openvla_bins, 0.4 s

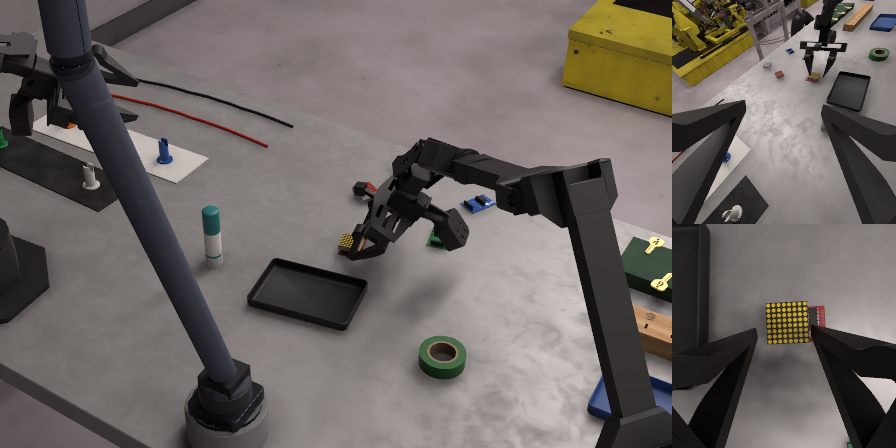R 36 33 1439, -47 61 63, 30 -56 77, 47. L -287 -172 1328, 84 26 47, 12 76 -63, 66. Camera 905, 1 -80 -60

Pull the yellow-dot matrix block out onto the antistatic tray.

129 129 128 127 129 127 84 128 128 128 128 128 128 255
